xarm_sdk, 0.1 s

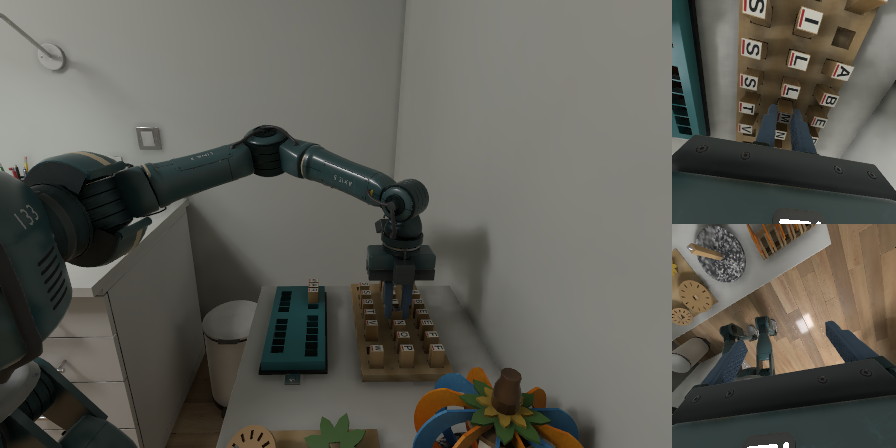R 373 -361 290, 0 0 -100, 0 -100 0, 110. L 543 334 35, 0 -1 -100, 97 25 0, 19. Base. Camera 564 -266 432, -20 91 -36, 97 22 1
right.set_servo_cartesian([373.0, -360.6, 289.9, -180.0, 0.0, 0.0])
right.set_gripper_position(850)
left.set_servo_cartesian([543.2, 333.9, 35.4, 179.9, 0.6, 104.5])
left.set_gripper_position(145)
base.move(0.0, 0.0, 0.0)

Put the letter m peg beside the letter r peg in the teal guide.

right.set_servo_cartesian([372.8, -360.7, 289.9, -180.0, 0.0, 0.0])
left.set_servo_cartesian([541.0, 334.4, 62.3, 179.9, 0.6, 104.5])
left.set_gripper_position(77)
